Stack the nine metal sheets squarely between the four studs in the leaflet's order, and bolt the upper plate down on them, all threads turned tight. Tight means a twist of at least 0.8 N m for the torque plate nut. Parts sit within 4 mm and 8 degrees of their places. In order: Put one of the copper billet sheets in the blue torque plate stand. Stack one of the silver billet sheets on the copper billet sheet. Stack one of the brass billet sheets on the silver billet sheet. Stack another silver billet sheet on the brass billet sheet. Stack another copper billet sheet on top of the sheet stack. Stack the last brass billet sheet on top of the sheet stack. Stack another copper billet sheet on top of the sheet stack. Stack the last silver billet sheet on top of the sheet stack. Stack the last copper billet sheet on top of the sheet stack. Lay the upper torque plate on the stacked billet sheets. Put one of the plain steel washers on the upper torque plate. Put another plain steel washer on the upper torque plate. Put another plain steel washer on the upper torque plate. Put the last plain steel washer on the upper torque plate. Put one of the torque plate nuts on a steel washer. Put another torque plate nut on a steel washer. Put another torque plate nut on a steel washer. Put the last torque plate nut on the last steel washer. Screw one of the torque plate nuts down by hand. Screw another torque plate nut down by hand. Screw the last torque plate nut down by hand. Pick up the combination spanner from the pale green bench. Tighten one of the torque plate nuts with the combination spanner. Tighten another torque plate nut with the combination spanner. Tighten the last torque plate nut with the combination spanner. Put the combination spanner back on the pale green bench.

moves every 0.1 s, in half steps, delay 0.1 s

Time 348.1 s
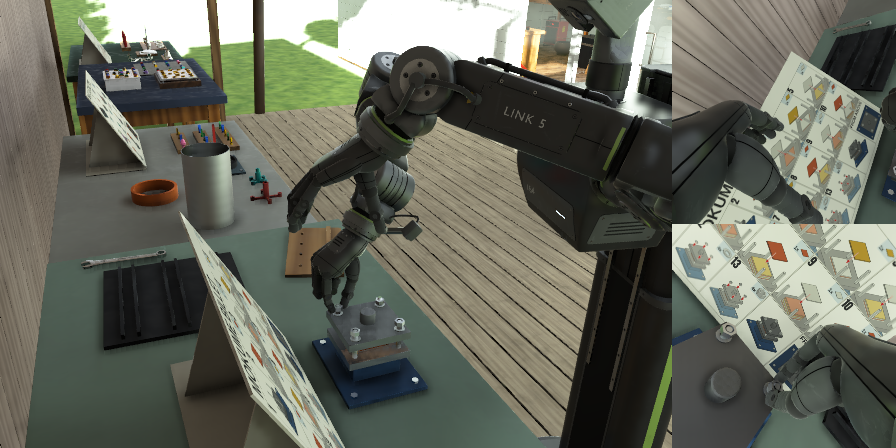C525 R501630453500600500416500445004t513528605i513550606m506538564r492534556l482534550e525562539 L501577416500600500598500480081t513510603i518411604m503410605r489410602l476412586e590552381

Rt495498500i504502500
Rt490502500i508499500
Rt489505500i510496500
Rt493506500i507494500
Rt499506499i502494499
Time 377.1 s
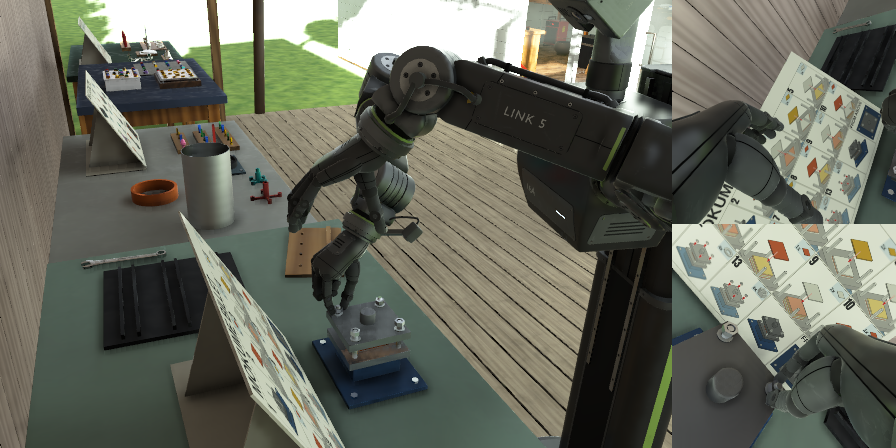C525 R501630453500600500416500445003t512528605i513550606m506538564r492534556l482534550e525562539 L501577416500600500598500480081t513510603i518411604m503410605r489410602l476412586e590552381

Rt500496500
Rt495498500i504502500
Rt490502500i508499500
Rt489505500i510496500
Rt493506500i507494500
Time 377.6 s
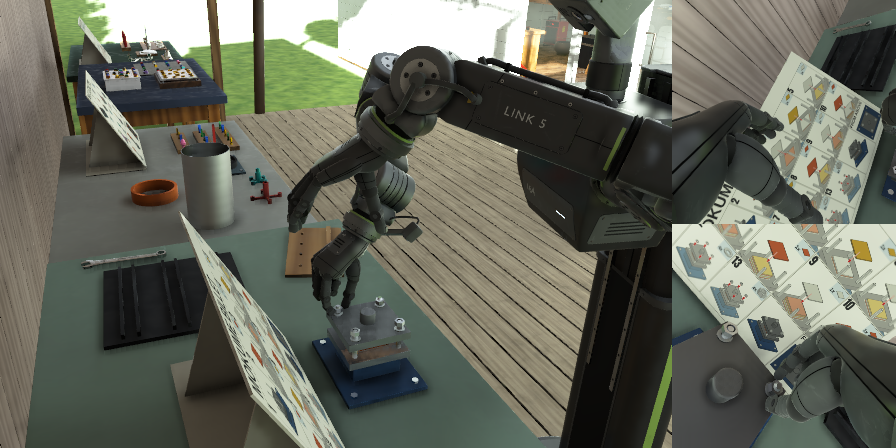C525 R501630453500600500416500445009t508524605i517554606m506538564r492534556l482534550e525562539 L501577416500600500598500480081t513510603i518411604m503410605r489410602l476412586e590552381

Rt499507499i502494499
Rt504507499i497493499
Rt506507499i495492498
Rt506503500i496495499
Rt506503500
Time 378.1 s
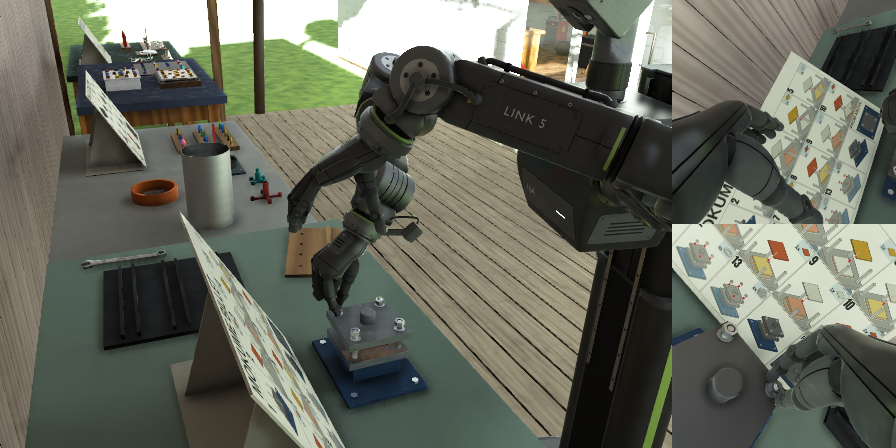C525 R501630453500600500416500445000t504533605i521546606m506538564r492534556l482534550e525562539 L501577416500600500598500480081t513510603i518411604m503410605r489410602l476412586e590552381

Ri498496498
Rt506503499i497496498
Rt507504499
Rt508504498i496496498
Rt508505498
